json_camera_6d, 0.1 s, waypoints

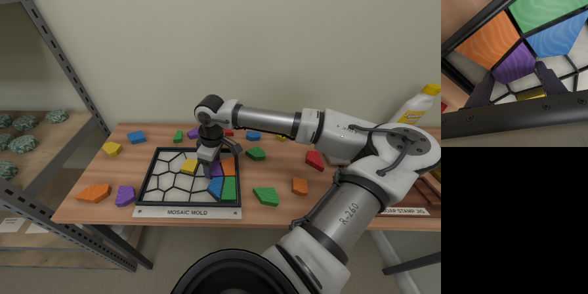R -27 66 596, -1 70 71, -35 66 -66, 71. Base. Camera 503, 0 -70 -71
{"arm": {"position": [-0.027, 0.066, 0.596], "rotation": [0.937, 0.253, -0.239, -0.348, 0.664, -0.662], "gripper": 0.071}, "base": [0.000, 0.000, 0.000]}

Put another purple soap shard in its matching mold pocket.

{"arm": {"position": [-0.032, 0.044, 0.591], "rotation": [0.937, 0.256, -0.237, -0.349, 0.665, -0.661], "gripper": 0.071}, "base": [0.000, 0.000, 0.000]}
